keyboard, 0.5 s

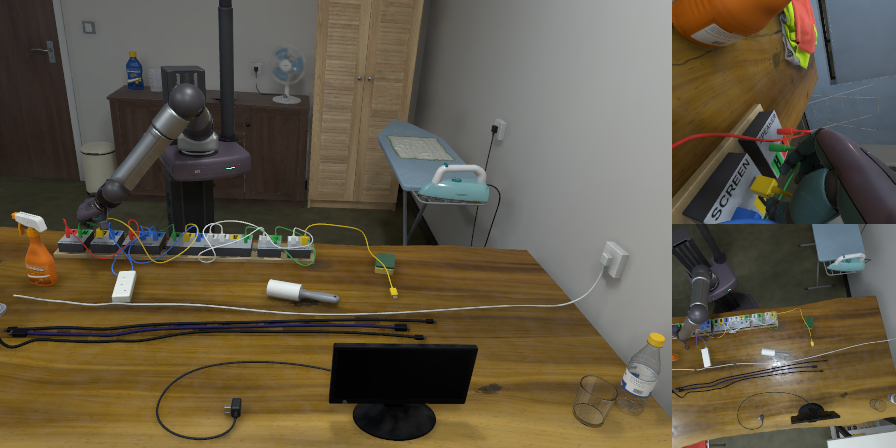R -735 799 1517, -3 82 58, -100 1 -8, 17, tips 16 24 124, 15 69 126, 6 43 74, -10 41 65, -22 40 59. Base. Camera 1647, 3 43 90, 100 -7 0

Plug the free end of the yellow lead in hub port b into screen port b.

> s1 k1 x1 thumb -1 1 0 ring 0 -1 0
